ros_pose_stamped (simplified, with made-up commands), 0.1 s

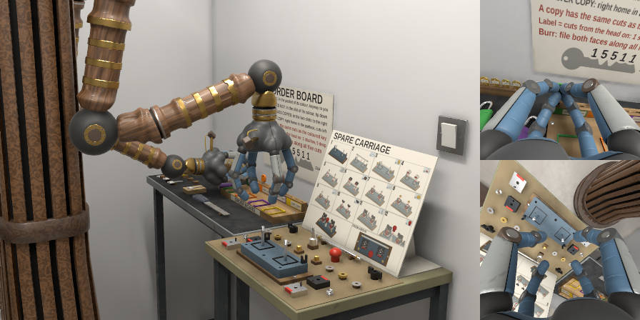R 374 -303 184, 0 0 -100, 10 100 0, 78, tips 0 -49 179, 49 0 179, 0 48 179, -48 0 179. L 647 274 93, 99 -1 -11, 8 -60 80, 4, tips 0 14 176, 15 0 178, 0 -10 175, -16 0 178. Base. Camera -354 -1538 598, 46 86 -23, 88 -47 0
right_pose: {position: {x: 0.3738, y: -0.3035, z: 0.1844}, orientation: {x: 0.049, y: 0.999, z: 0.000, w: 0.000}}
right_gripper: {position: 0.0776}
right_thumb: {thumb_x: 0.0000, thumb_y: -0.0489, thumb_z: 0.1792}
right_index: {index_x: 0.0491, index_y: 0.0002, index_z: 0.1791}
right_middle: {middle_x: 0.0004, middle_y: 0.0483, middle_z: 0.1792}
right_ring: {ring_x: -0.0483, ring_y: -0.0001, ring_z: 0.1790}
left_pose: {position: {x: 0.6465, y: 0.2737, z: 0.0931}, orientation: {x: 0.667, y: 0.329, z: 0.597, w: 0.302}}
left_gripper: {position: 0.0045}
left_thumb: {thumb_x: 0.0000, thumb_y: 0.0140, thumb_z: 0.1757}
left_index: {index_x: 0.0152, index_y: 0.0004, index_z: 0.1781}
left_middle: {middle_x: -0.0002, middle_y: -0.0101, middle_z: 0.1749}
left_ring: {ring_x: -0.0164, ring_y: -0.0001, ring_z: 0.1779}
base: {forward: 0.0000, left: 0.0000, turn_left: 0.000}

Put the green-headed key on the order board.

right_pose: {position: {x: 0.3738, y: -0.3037, z: 0.1844}, orientation: {x: 0.049, y: 0.999, z: 0.000, w: 0.000}}
right_gripper: {position: 0.0784}
right_thumb: {thumb_x: 0.0000, thumb_y: -0.0488, thumb_z: 0.1791}
right_index: {index_x: 0.0490, index_y: 0.0002, index_z: 0.1792}
right_middle: {middle_x: 0.0004, middle_y: 0.0486, middle_z: 0.1793}
right_ring: {ring_x: -0.0483, ring_y: 0.0000, ring_z: 0.1792}
left_pose: {position: {x: 0.6462, y: 0.2738, z: 0.0885}, orientation: {x: 0.667, y: 0.329, z: 0.597, w: 0.302}}
left_gripper: {position: 0.0000}
left_thumb: {thumb_x: 0.0000, thumb_y: 0.0080, thumb_z: 0.1721}
left_index: {index_x: -0.0018, index_y: 0.0000, index_z: 0.1676}
left_middle: {middle_x: -0.0002, middle_y: -0.0001, middle_z: 0.1683}
left_ring: {ring_x: 0.0006, ring_y: 0.0000, ring_z: 0.1679}
base: {forward: 0.0000, left: -0.0001, turn_left: 0.000}
